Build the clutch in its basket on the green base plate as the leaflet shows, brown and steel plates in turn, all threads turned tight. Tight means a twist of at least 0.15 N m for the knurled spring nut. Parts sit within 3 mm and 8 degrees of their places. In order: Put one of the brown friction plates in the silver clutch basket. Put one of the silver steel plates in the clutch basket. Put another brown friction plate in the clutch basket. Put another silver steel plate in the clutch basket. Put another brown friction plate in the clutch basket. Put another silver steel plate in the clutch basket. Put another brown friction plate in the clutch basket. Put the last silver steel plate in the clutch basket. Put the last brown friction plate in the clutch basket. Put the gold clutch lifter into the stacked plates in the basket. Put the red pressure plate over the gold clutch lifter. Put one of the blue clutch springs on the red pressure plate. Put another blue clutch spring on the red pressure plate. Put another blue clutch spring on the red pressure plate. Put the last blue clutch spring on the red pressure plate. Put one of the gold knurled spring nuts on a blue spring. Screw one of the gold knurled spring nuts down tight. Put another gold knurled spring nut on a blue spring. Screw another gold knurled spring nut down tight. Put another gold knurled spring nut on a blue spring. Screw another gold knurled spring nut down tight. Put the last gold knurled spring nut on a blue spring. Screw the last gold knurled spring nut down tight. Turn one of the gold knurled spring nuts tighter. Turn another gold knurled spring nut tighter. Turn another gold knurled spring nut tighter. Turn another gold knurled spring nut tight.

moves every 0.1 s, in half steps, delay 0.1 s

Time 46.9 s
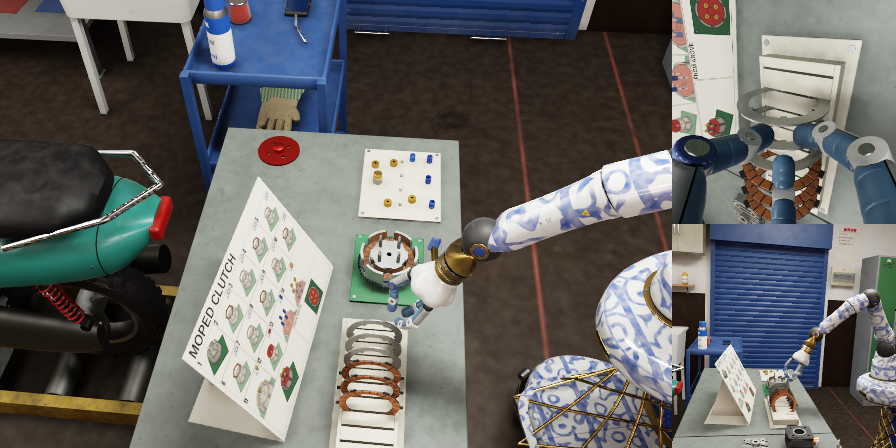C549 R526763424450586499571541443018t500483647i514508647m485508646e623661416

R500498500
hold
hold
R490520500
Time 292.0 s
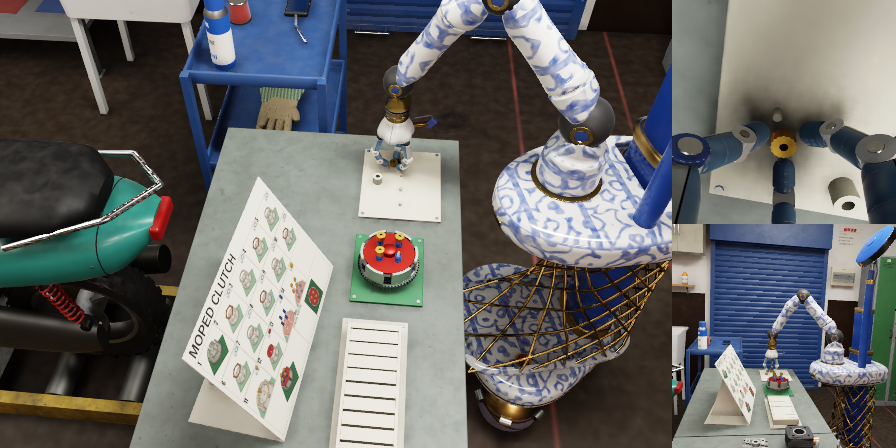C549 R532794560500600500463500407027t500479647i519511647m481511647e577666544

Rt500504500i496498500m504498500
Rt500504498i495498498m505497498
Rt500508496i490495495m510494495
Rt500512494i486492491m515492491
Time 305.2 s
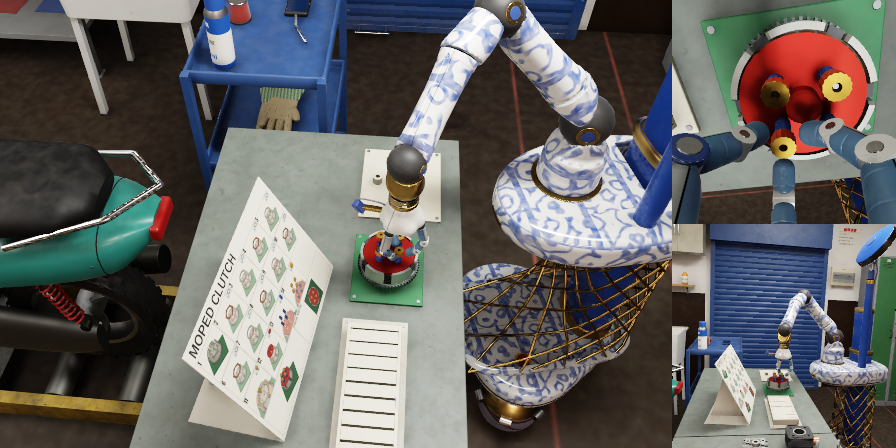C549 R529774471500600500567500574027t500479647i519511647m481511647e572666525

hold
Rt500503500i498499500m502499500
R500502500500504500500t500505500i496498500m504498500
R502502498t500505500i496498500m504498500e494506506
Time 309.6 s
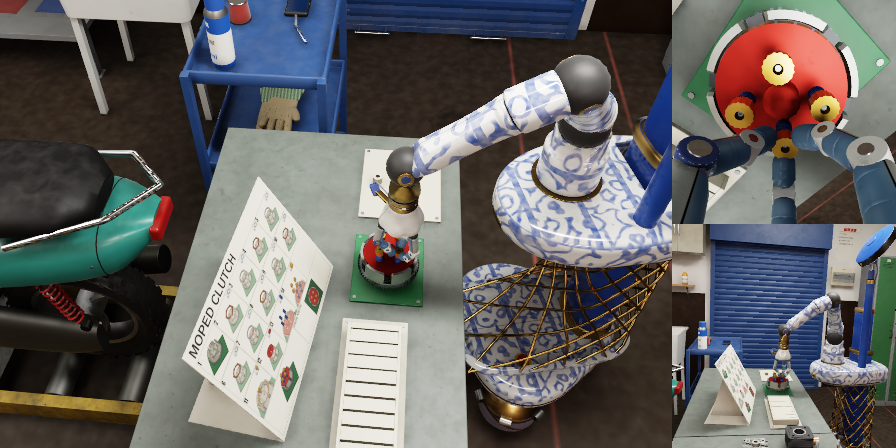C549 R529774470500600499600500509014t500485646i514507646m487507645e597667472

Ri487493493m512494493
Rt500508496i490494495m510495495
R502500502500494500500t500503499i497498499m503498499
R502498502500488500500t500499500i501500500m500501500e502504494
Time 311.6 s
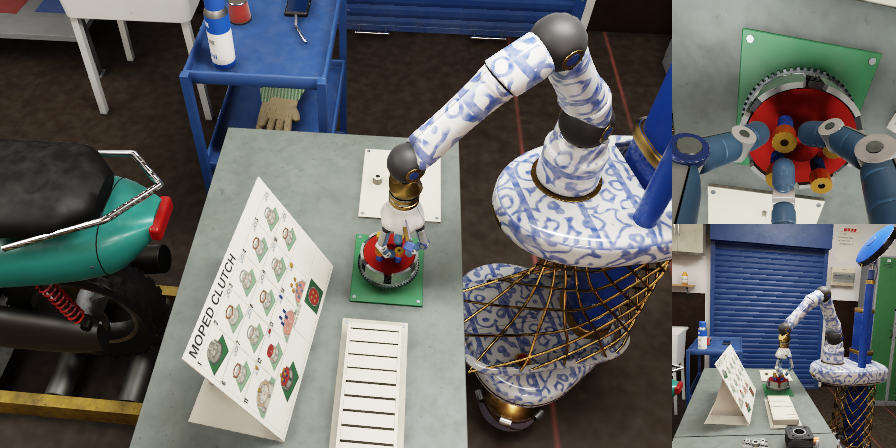C549 R530772470500600500410500544026t500479647i518510646m482510647e590660492

R500500500500386500500
R500500500500386498500
R500498500500384498500
R500500500498384500500
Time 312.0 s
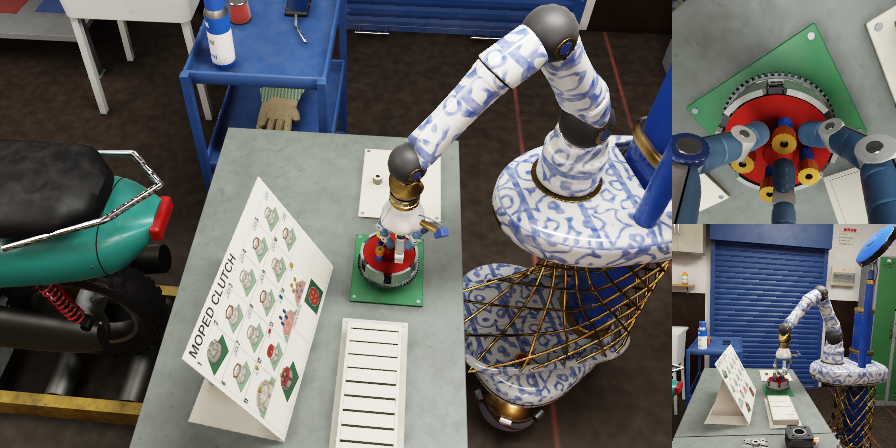C549 R530773470500600500412500452026t500479647i518510646m482510647e587659497

R500500500498384500500
R500500500500386500500
R500500500500386500500
R502500500500384500500
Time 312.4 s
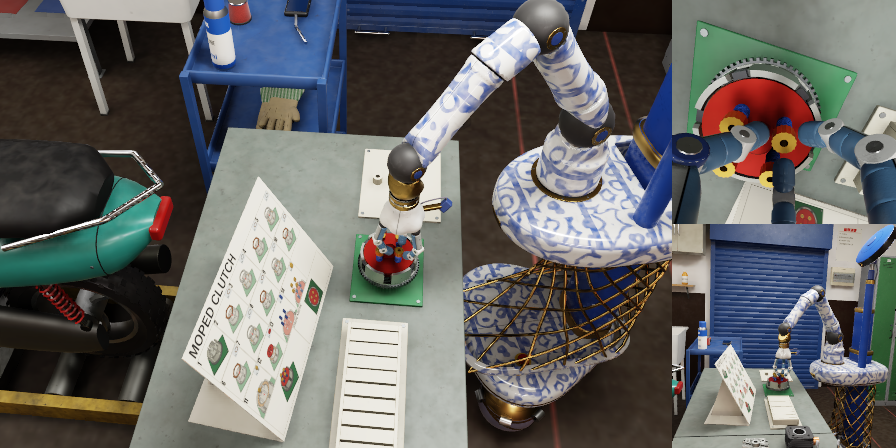C549 R530772471500600500468500405026t500479647i518510646m482510647e585659503

R500498500500384500500
R500498500500384500500
R500500500498384500500
R500500500498384498500
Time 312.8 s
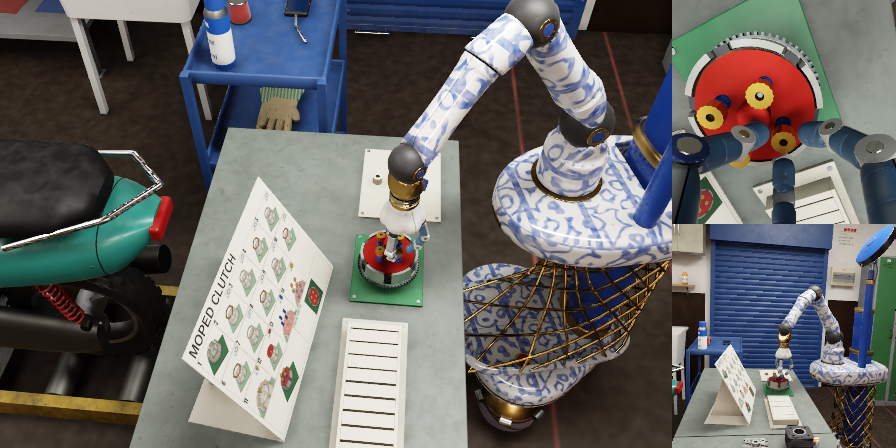C549 R530772471500600500559500419026t500479647i518510646m482510647e582660508

R500500500500386500500e488506520
R500500500500386500500
R502502500500384500500
R500504502498384500500
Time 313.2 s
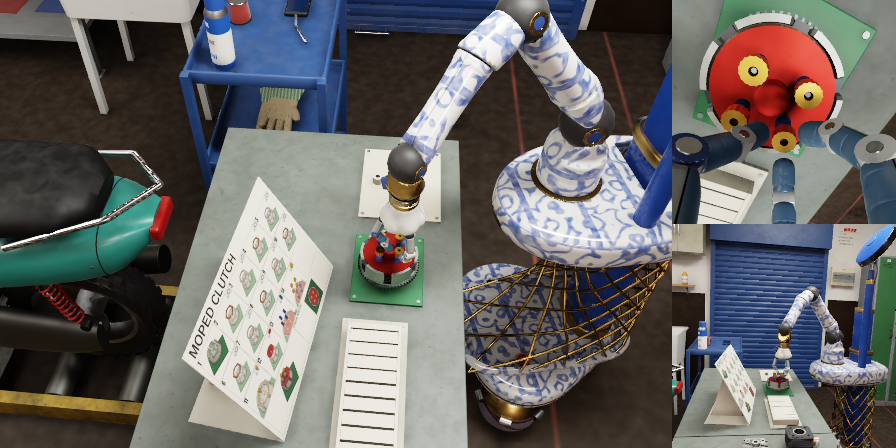C549 R530773470500600500598500481026t500479647i518510646m482510647e579661513

R500506500498384500500e475518540
R500506500500392500500e461530559
R500504500500432500500
R498502500498476500500
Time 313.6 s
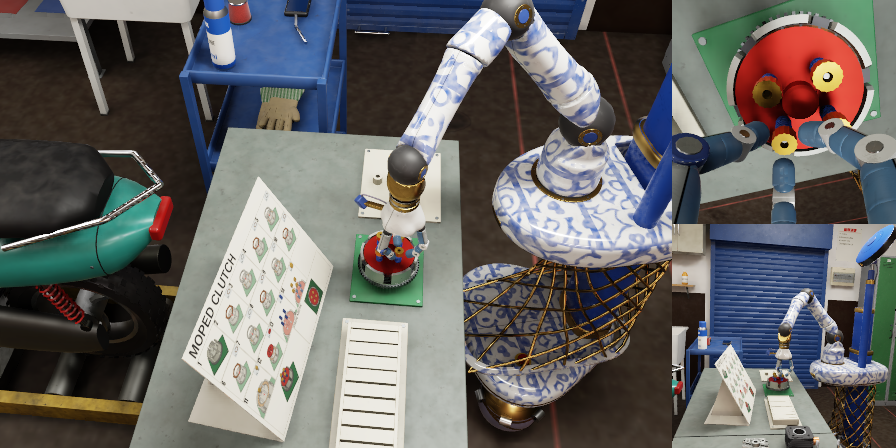C549 R530774471500600500573499568026t500479647i518510646m482510647e573665522

hold
hold
hold
hold
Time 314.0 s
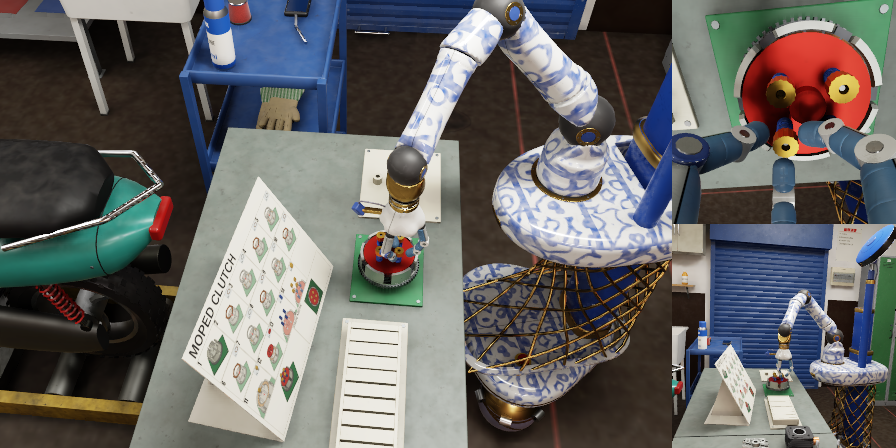C549 R530774471500600500565500576026t500479647i518510646m482510647e572666524

hold
R500500502
hold
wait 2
R500500502500502500500t500505500i496498500m505498500e496506508
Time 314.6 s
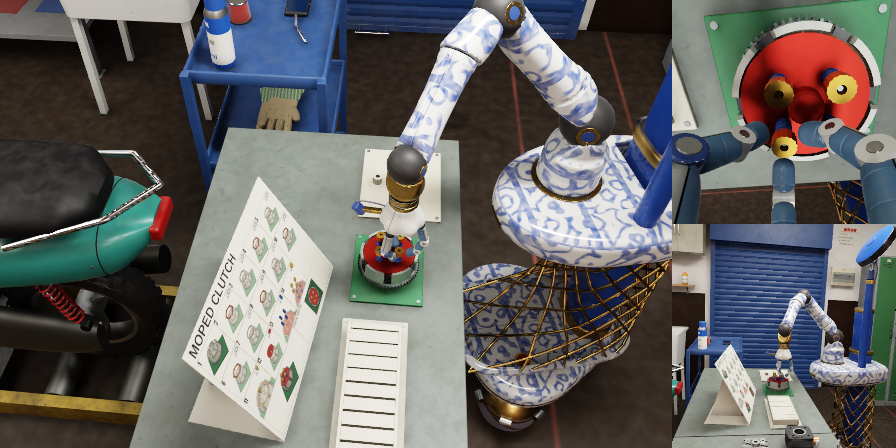C549 R530774471500600499566500575026t500479647i518510646m482510647e572666524

R500502502500504500500e492508512
R500502502500506500500t500505500i496498500m504498500e492508510
R500500500500508500500t500502499i498499499m503498498e494504506
R500500500500514500500t500504497i495497497m506496496e500502502
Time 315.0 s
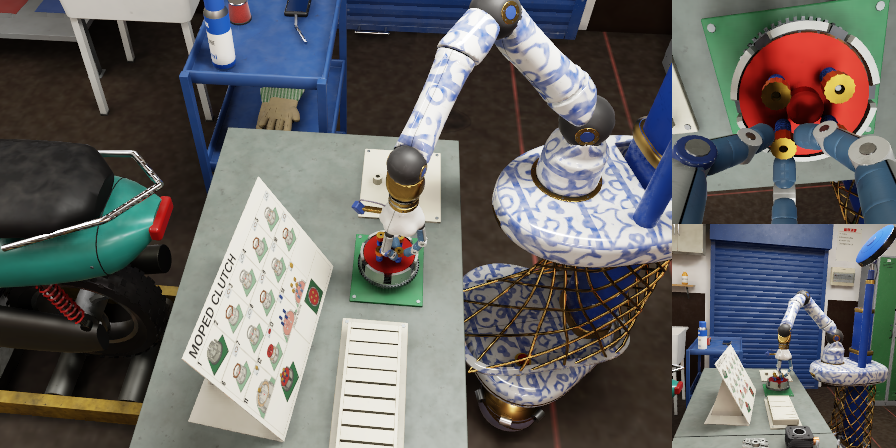C549 R530774471500600499568500574018t500483647i515508646m485509647e571667526

R500500500500528500500i495497497
R500500500502564500500t500505498i494497497m507496497
R500500500502598500500t500506498i493497497m507495496
R500500500500614500500t500507497i491497496m509493495
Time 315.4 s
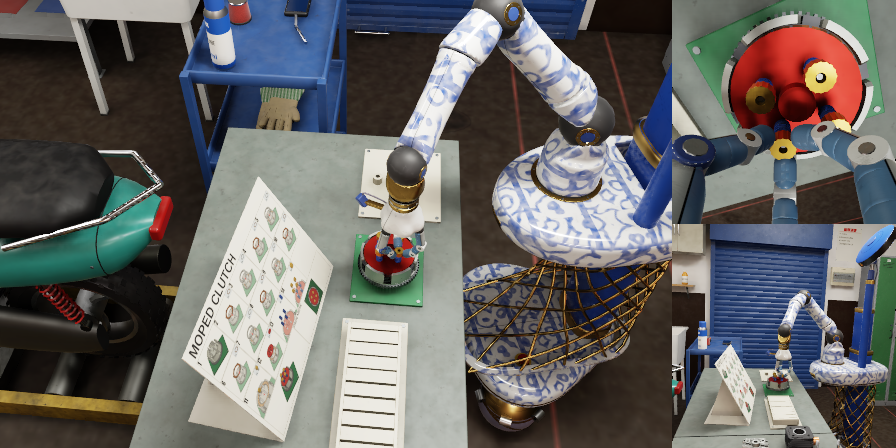C549 R530775471500600500589500546015t500484646i514507645m487509646e571667525

R500498500500618500500t500508496i490496495m510492494
R500498500500618500500t500509496i488495494m511491493
R500500500502618500500m512490493
R500498500502618500500t500509496
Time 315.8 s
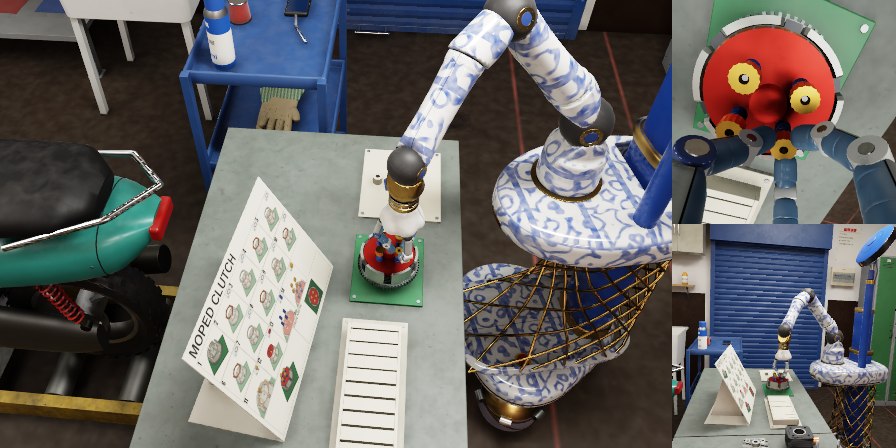C549 R530775471500600499593500462014t500485645i513506645m487509646e575663518

R500498500502616500500
R500500500500616500500
R500500500500618500500
R500498502500618500500
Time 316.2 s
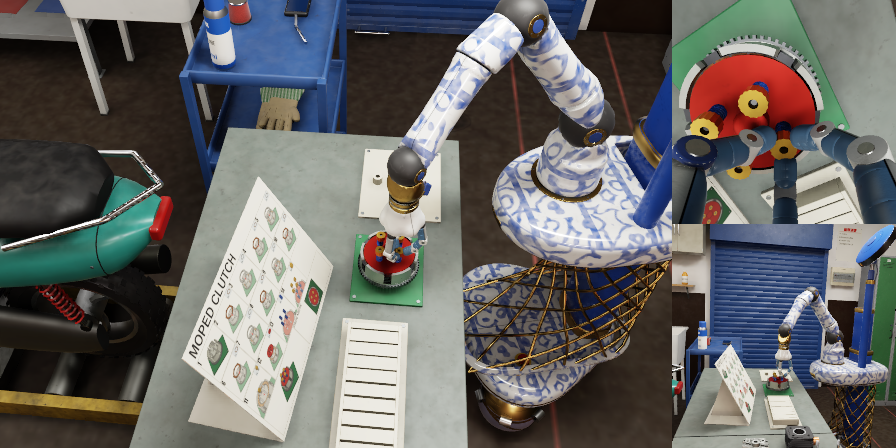C549 R530775471500600499532499405014t500485645i513506645m488508646e579661512

R500498502502618500500i487496494m511490493
R500500500502616500500
R500500500500616500500
R500498502500618500500
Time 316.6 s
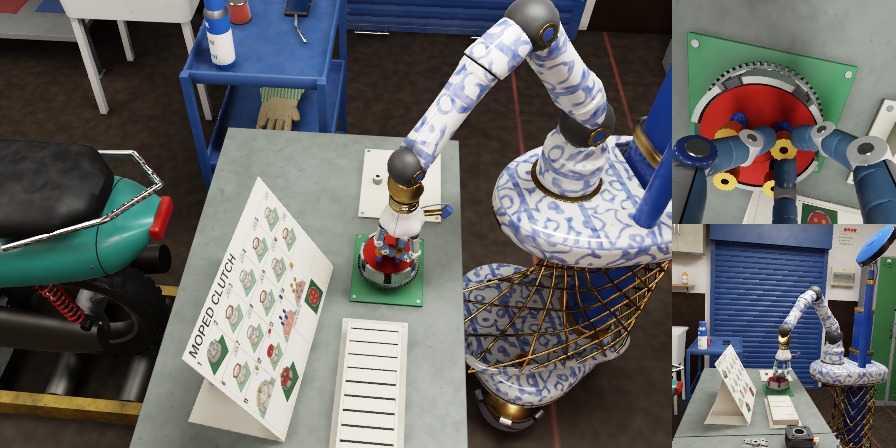C549 R530775471500600500449500414014t500485645i513507645m487508646e582660506

R500500502500618500500
R500500502502618500500
R500498502502616500500
R500500502500616500500
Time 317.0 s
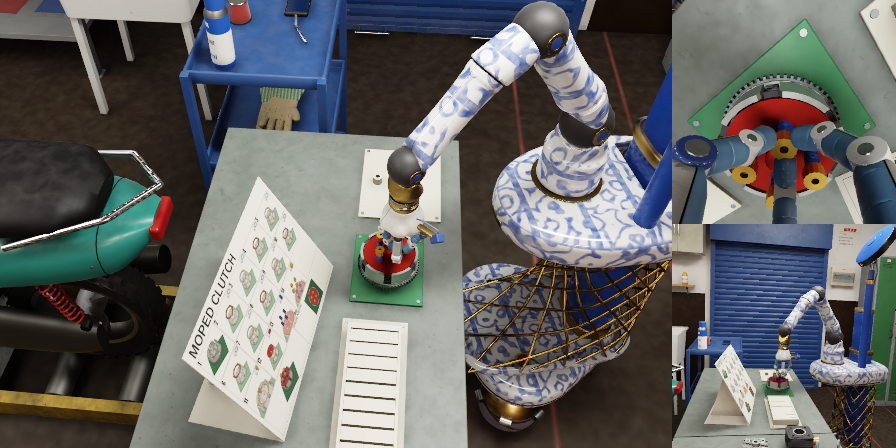C549 R530775471500600500404500473014t500485645i513507645m488508646e585660500

R500500502500618500500
R500500502502618500500
R500500502502618500500i486497493m511489493
R502500502502616502500
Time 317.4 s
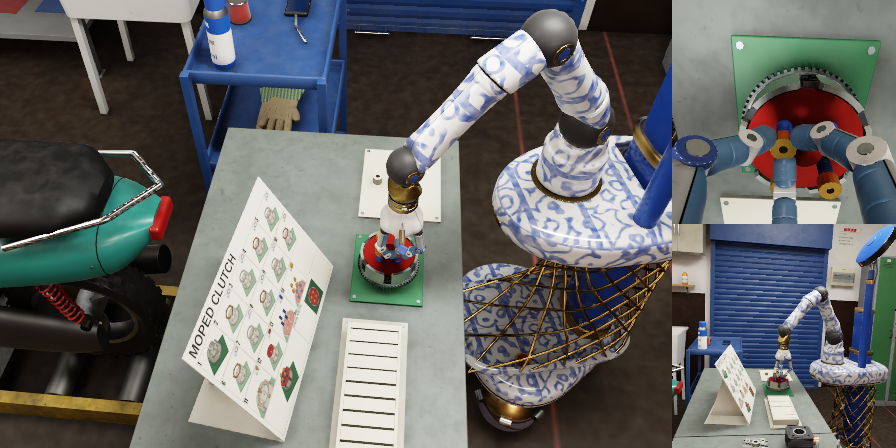C549 R529775470500600500423500564014t500485646i513506645m487508646e587660495

R502500502502616502500
R502500502500618500500
R502500502500618500500
R502500502502618500500
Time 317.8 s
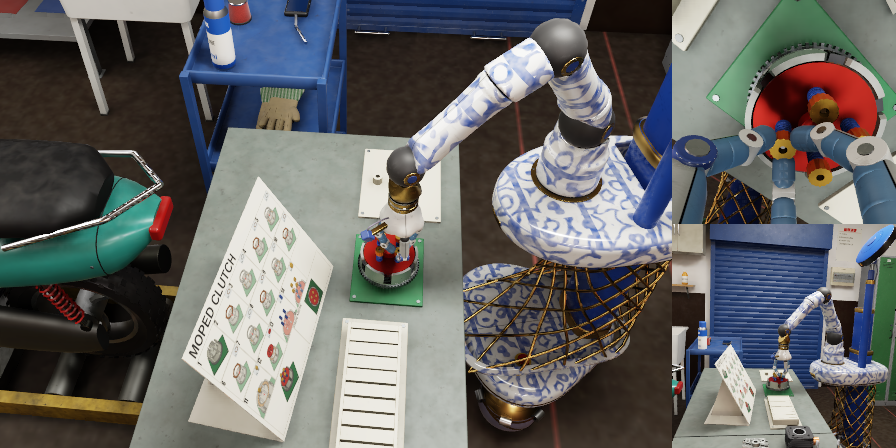C549 R529775470500600500488500599014t500485646i512507645m487507646e590661489

R502500500502618500500
R502500500502616500500
R502500500502616500500i488496494m512491492
R502500500502618500500e521518452
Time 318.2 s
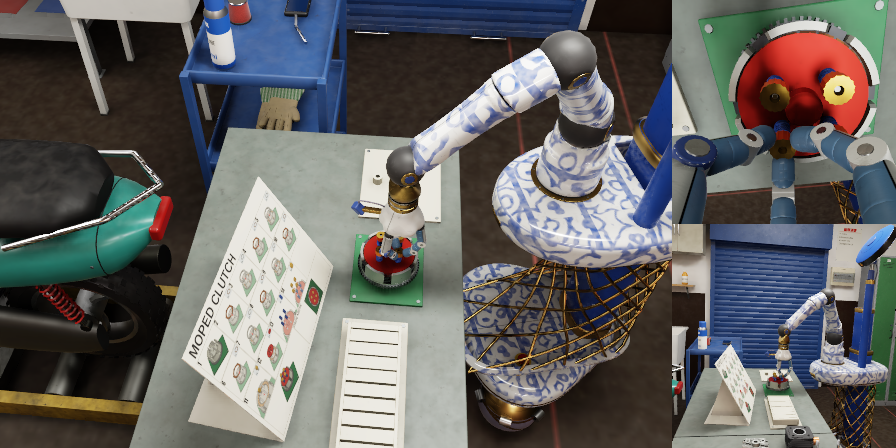C549 R529775471500600500568500574014t500484646i512507645m487507646e593663483

R502500500502610500500e529530432
R500500500502570502500
Re512512478
hold
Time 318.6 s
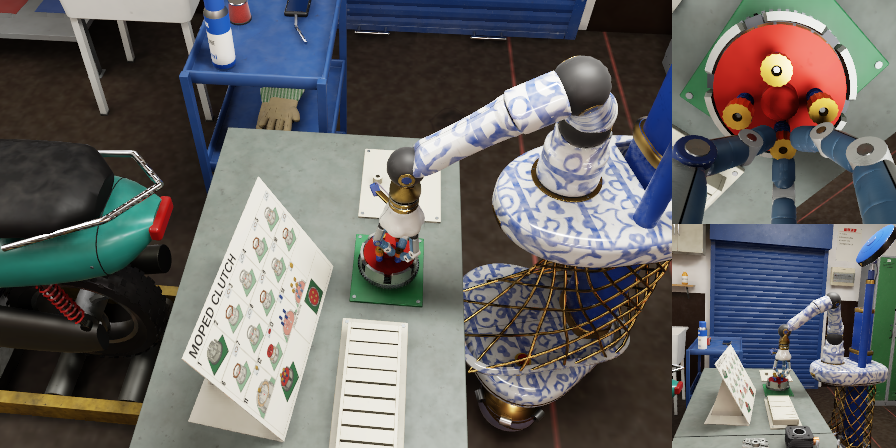C549 R530775470500600500600500508014t500485646i512507645m487507646e597667472

Rt500506498i493499497m508493496
Rt500504498i495499498m506495497
R500498500500496500500t500502499i498500499m502498499e500502496
R500498500500490500500t500499500i500500499m500500499e502504492
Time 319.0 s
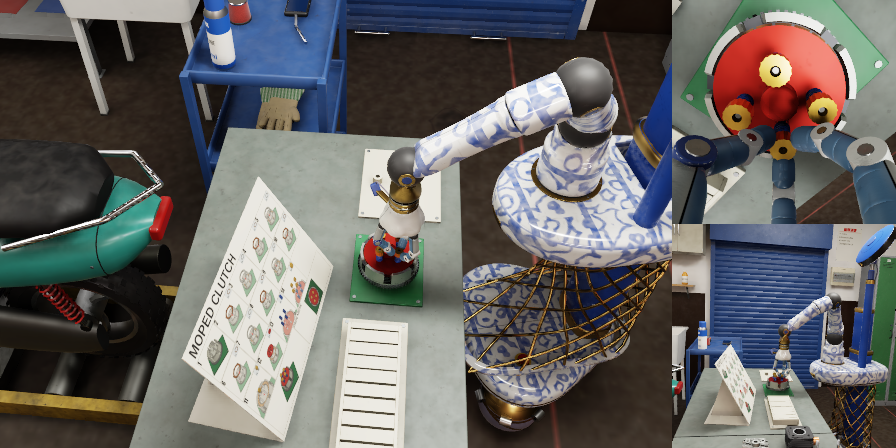C549 R530775470500600500600500509015t500484646i513507645m486508646e598668472

R500494500500472500500t500499500i501500500m499500500e504502496
R500490500498450498500t500498500i501501500m499501500
R500488500498420498500t500498500i502501500m498501500
R500492502500396500500
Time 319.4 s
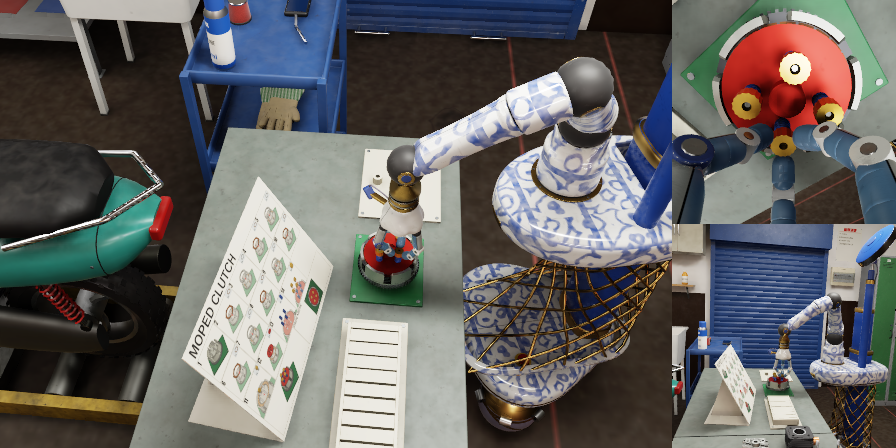C549 R530773470501600500593500536019t500482646i514508645m485509646e598668472

R500498502500386500500i502501500m498501500
R500498500498386500500t500498500i502501501
R500498500498386500500i503501501m499501500
R502500500500384500500i502501501
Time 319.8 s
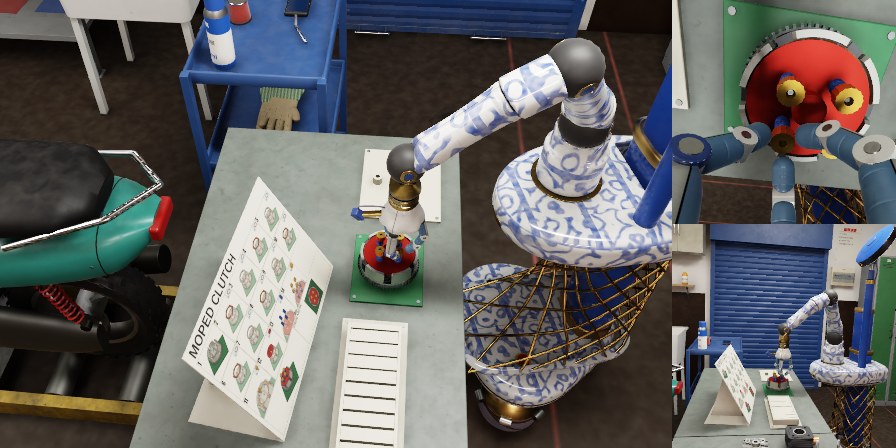C549 R529773471500600500537500593023t500480646i516509646m483510646e596664479

R500500500500384500500m499501500
R500500500498384498500
R500498500498384498500i501501500
R500498500498386500500
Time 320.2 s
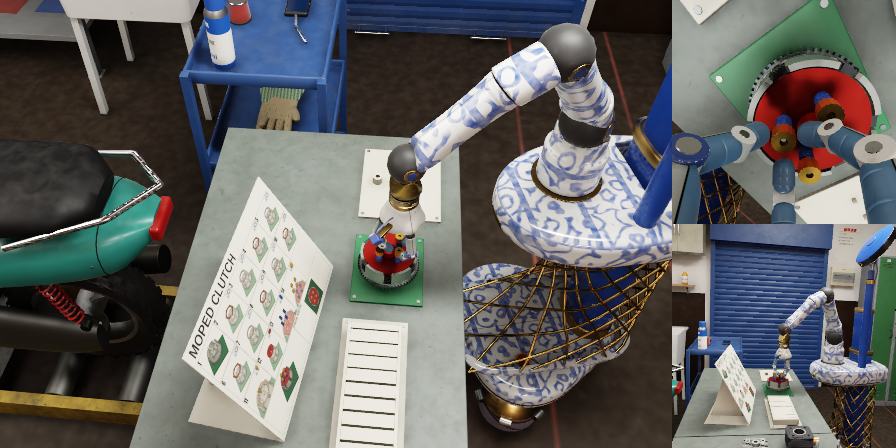C549 R530773471500600500454500589026t500479646i518510646m482510646e593661486

R500500500500386500500
R500500500500384500500
R500500500500384498500
R500500502498386498500
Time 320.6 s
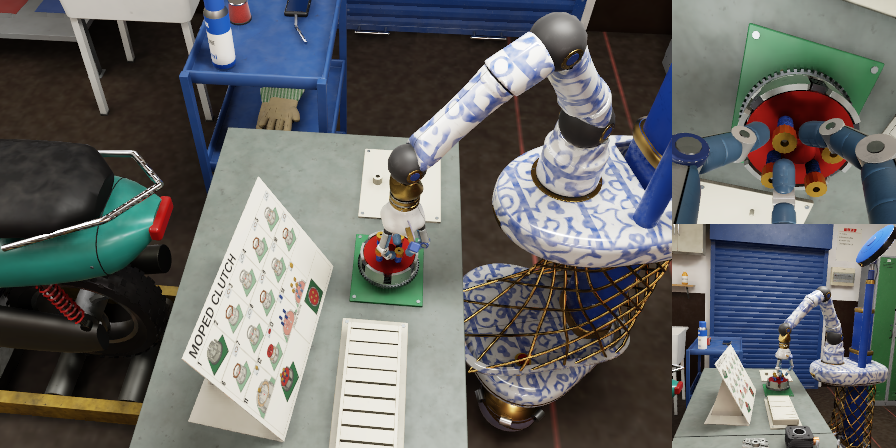C549 R530773471500600500406500535027t500479646i519511646m482511646e590660492

R500500500498386498500
R500498500500384500500
R500498500500384500500
R500500500498386500500
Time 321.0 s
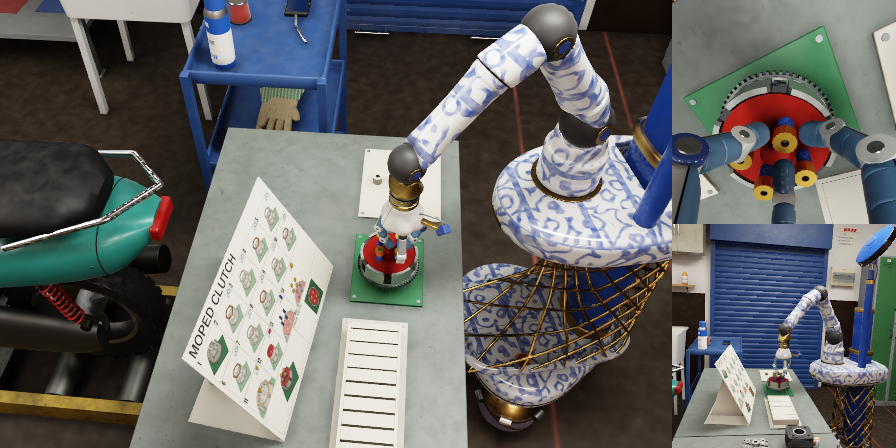C549 R530773471500600500418500443027t500479646i519511646m481511646e587659497

R500500500498386498500
R500500500500384498500
R500500500500384500500
R500500500500386500500
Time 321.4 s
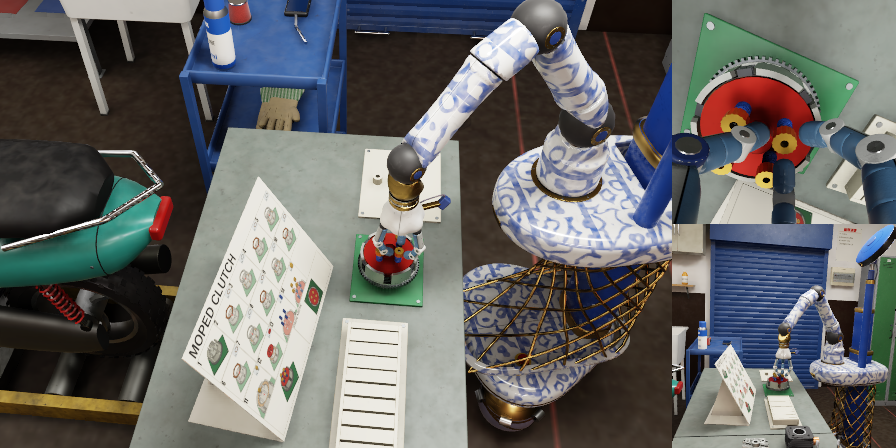C549 R530773471500600500488500401027t500479646i519511646m481511646e584659503

R500500502500386500500
R500504500498384500500
R500506500498384500500e486506520
R500508500500392500500
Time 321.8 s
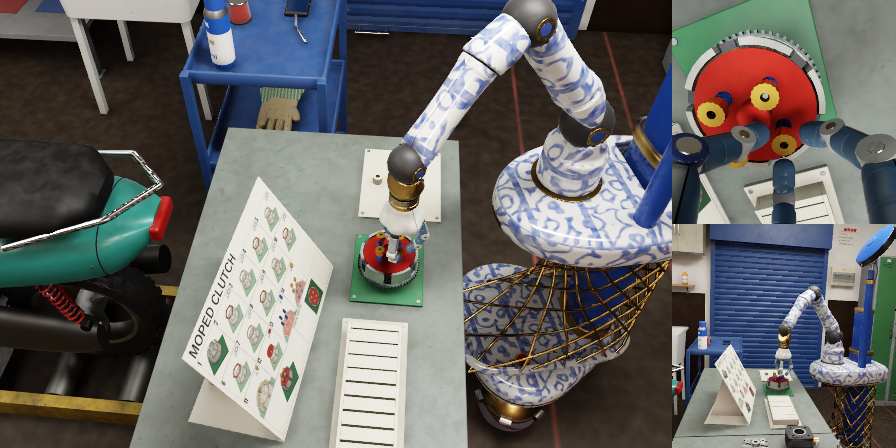C549 R530773471500600500566500425027t500479646i519511646m481511646e581660508

R500506500500432500500
hold
R500500500500496500500
hold
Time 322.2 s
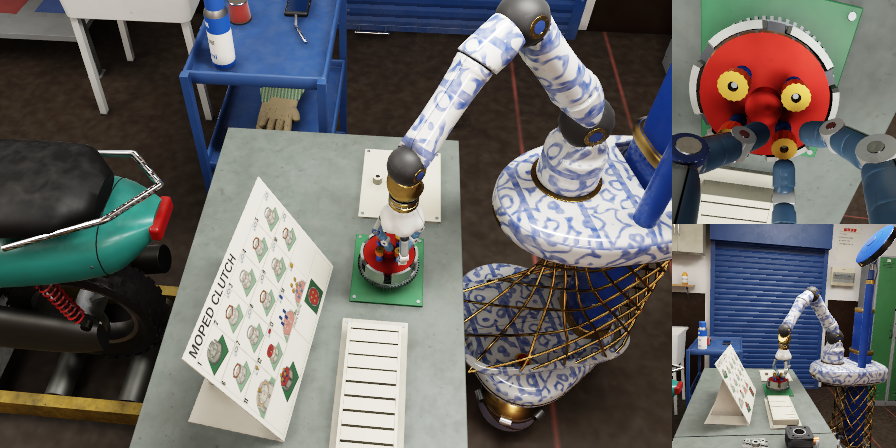C549 R530774471500600500591500458027t500479646i519511646m481511646e579661511

hold
R500500500500504500500t500502500i498499500m502499500
R500502500500506500500t500504500i496498500m504498500
R500502500500506500500
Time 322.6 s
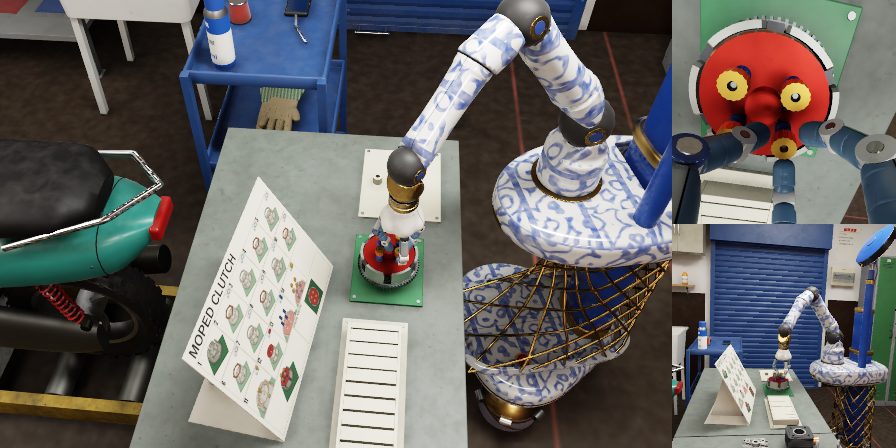C549 R530775471500600500590500457025t500480646i518510646m482510646e579661511

R500500500500508500500t500504500i496498500m504498500
R502500500500516500500t500499500i500499500m501500500
R502500500500530500500t500505498i493496497m507496497
R500500500500564500500t500510495i487492492m513492492
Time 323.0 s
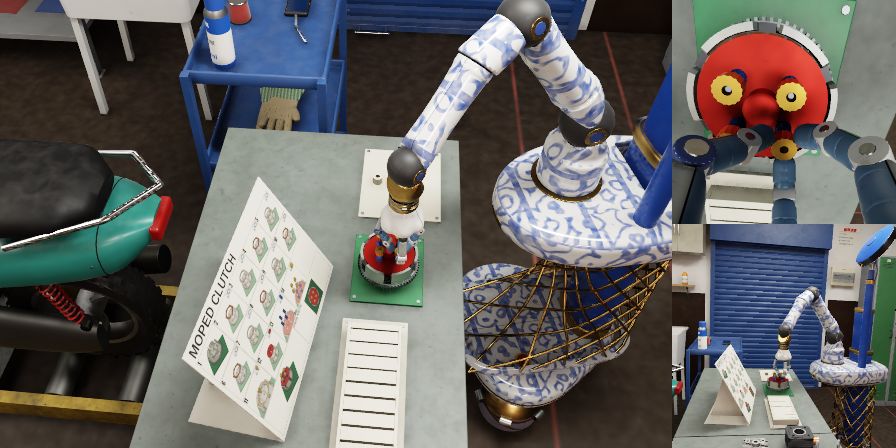C549 R530775471500600500586500448018t500483646i515508646m485509646e579661510

R500500502500598500500i488493493m512493493
R500498500500616500500t500511495i486493492m513491492
R500498500502620500500t500513494i484492491m515489491
R500498500502620500500t500515492i481491488m517488488
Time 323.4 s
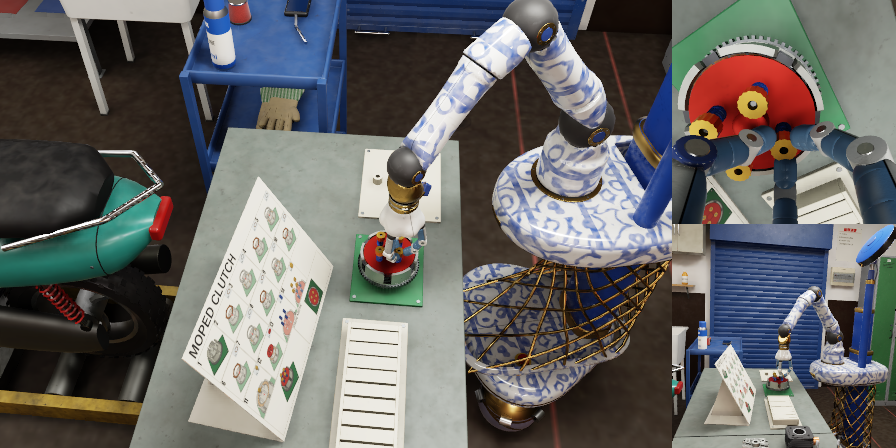C549 R530775471500600500531500405014t500485645i513506645m488508645e582660506

R500498500500620500500t500516491i479489486m520486486
R500498500500620502500t500518490i477489484m522485484
R500498500502620500500
R500498502500620500500m521484485
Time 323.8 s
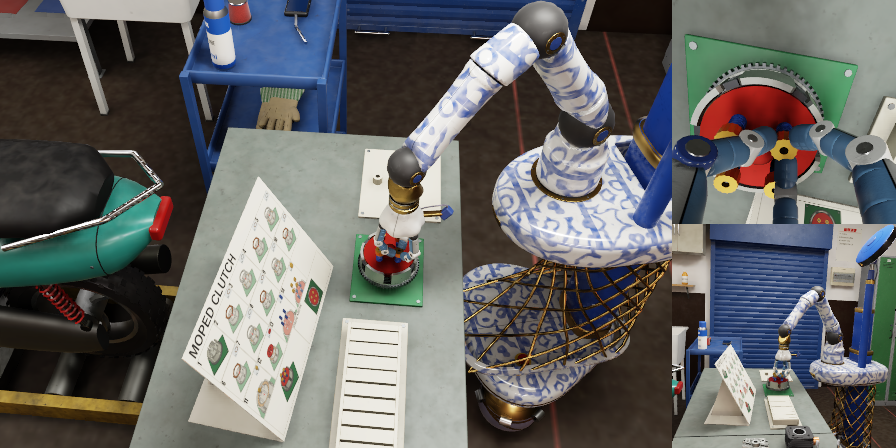C549 R530775471500600500456500410013t500485645i513505645m488509645e584660501

R500498502500620500500i476490485
R500498502500620500500
R500498500502620500500
R500498502502620500500
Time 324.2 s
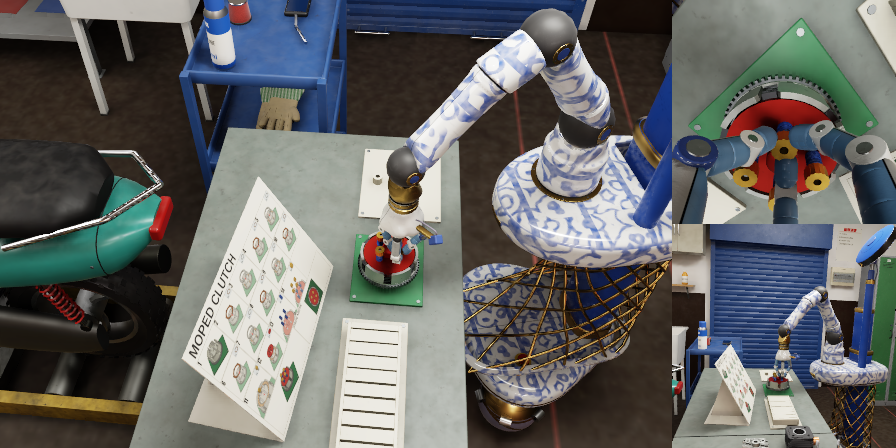C549 R530775470500600499401500488013t500486645i513505645m489509645e587660495

R500498502502620500500i475491485m520483485e518504466
R500498502500620502500
R500498500502620502500
R500498502502620500500i475493484m519482484
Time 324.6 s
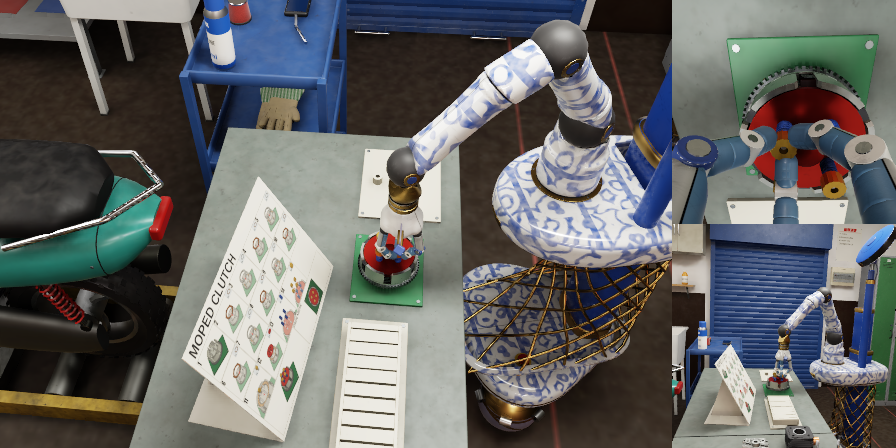C549 R529775470500600500420500560013t500485645i513505645m489509645e590661489

R500498502500620500500t500516491i476495486m516483486
R502498502500622502500t500515492i478497488m514483488
R502498500502618500500t500516491i476496487m516482487
R502498500502600500500t501517490i475496485m517481485
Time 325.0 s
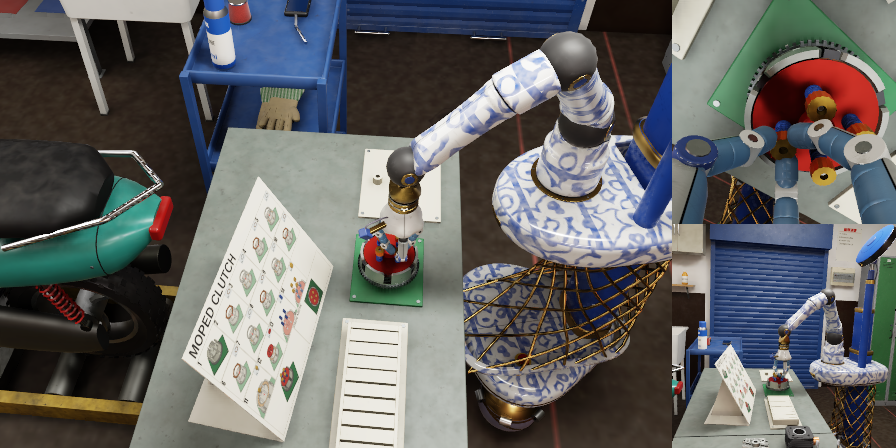C549 R529775470500600499507501600013t500485645i514504645m489509645e593663482

R500498500502582500500t501518489i473495484m518480484
R502498502502574500500t501518490i473496484
R502498500500568500500t501518490m517479484
R502498500500542502500t501518490i473497484m517478484
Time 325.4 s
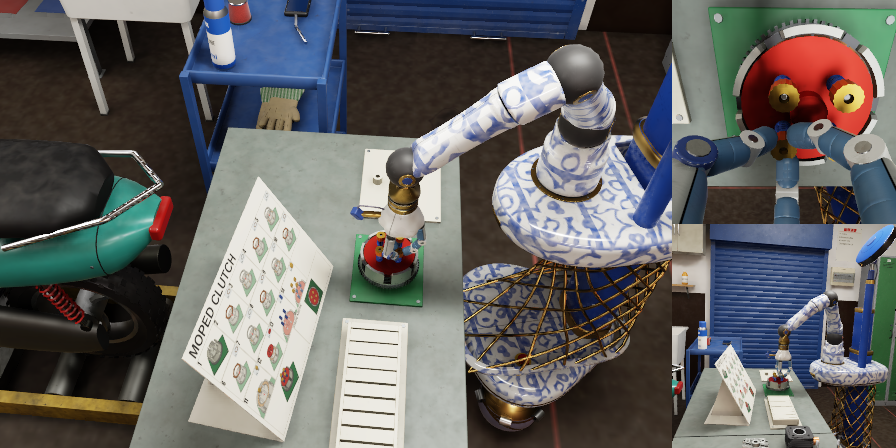C549 R529775470500600500562500578013t500486645i513504645m489510645e595665477

R500498502500516500500
hold
R500500500500498500500t501518490i472498485m517477484
hold
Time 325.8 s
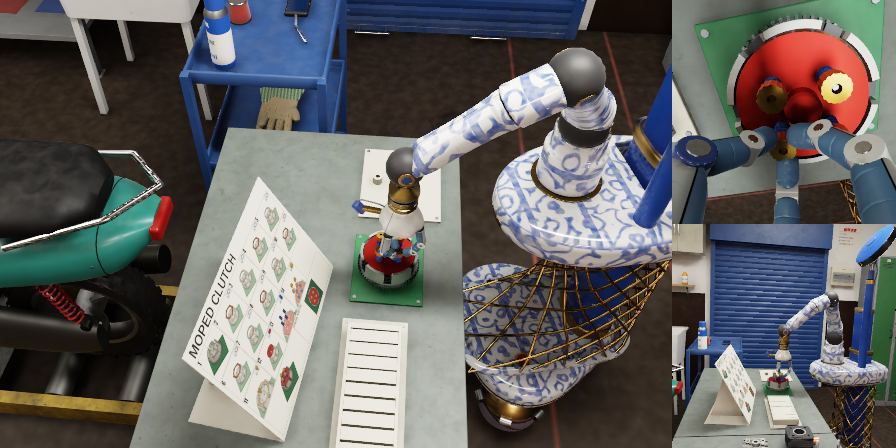C549 R529775470500600500571500570012t500486645i513504645m489510645e596666476

Rt501518490i472499484m516476483
hold
hold
R502498500t501510495i484499492m511486492
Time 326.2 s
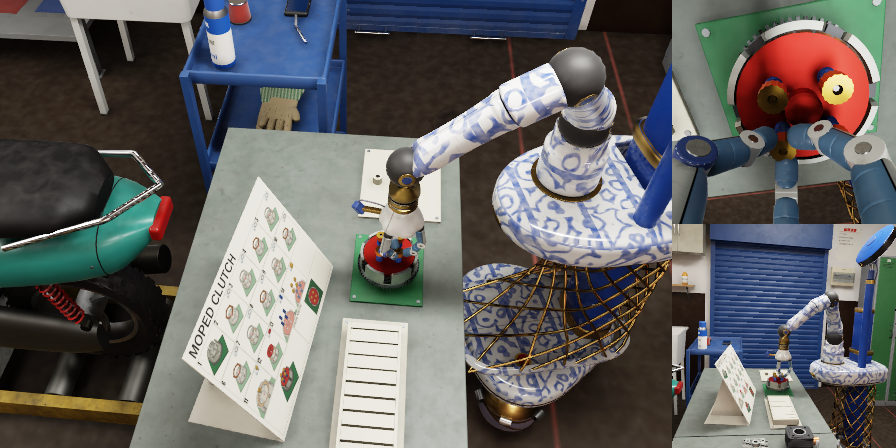C549 R529775470500600500571500571013t500486645i513504645m488509645e596666476

R502496500t500501500i499499500m502499500
R502494500t500499500i501500500m500501500
R500490502500498500500t500499500i501501500m499500500
R502470512500474500500t500499499i500502499m498500499
R504454524500446500500t500498499i501502499m498500499
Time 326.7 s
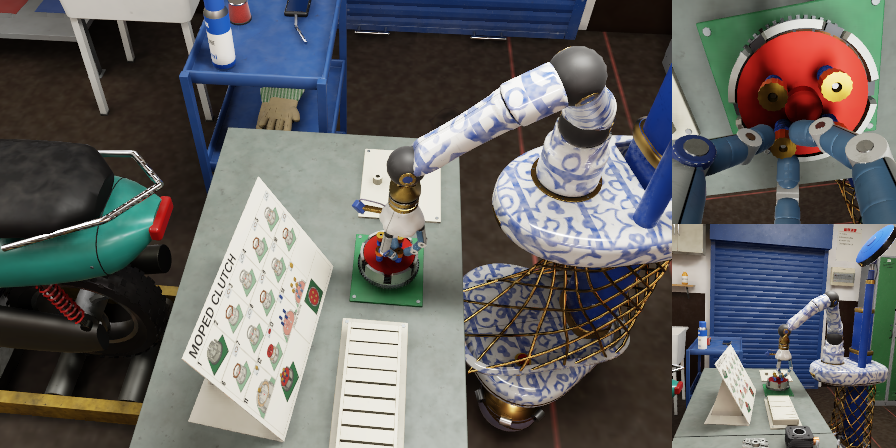C549 R529774470500600500570500571017t500483646i516504646m487511646e596665476

R504466524500420500500i502502500m497501500
R500488518500400500500t500498501i503503501m496501501
R500502514500392500500t500498501i502504501
R502502514500392500500t500498501m497500501
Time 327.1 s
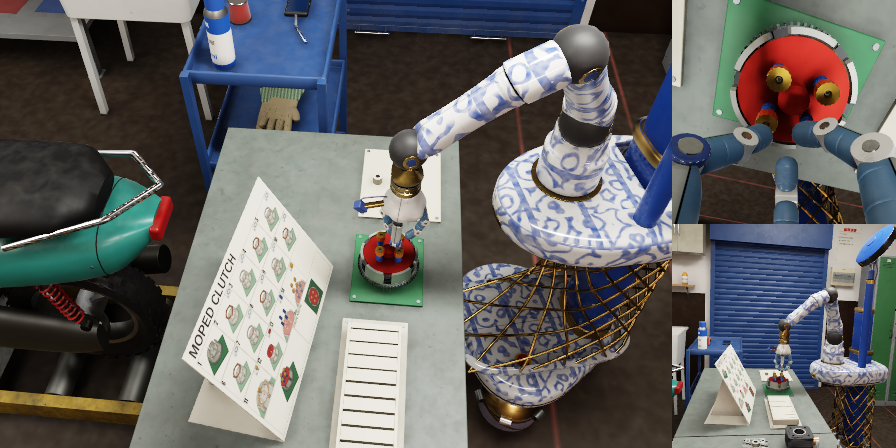C549 R530768475500600500523500597021t500481645i517507645m485511646e597660484

R502502514500390500500t500498501i501502501
R500502514500390498500i501501501
R500504514500390498500
R502502514500390500500i500501500
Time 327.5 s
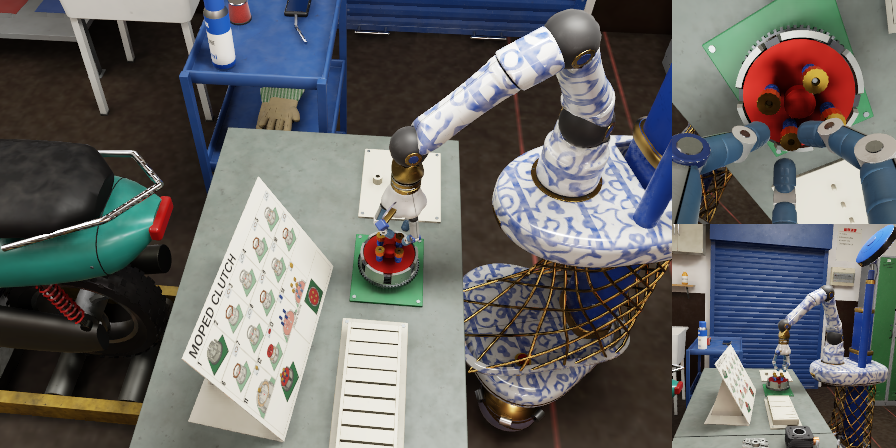C549 R530768477500600500454500589026t500479646i518510646m482511647e594658491

R502504512500390500500
R502506510500392500500
R500508504500392498500
R500508502500390498500
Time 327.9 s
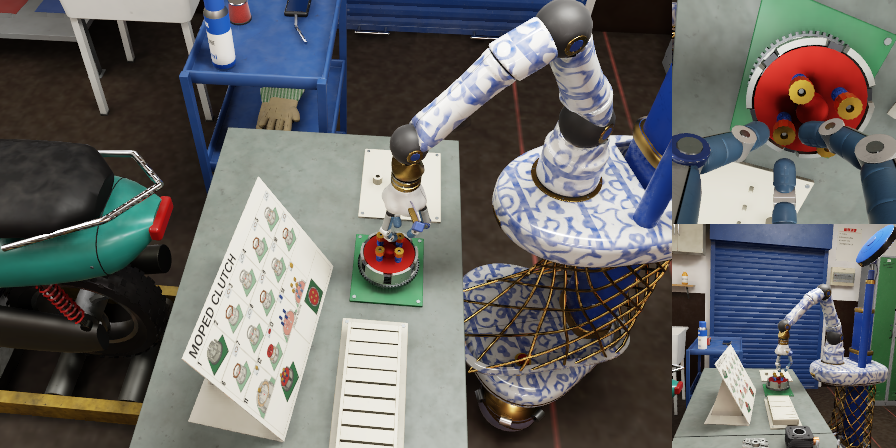C549 R531770480499600500402499519027t500479647i518511646m482511647e592656497

R500510500500390498500
R500510500498390500500
R500510500498390500500e490502514
R500510502500394500500
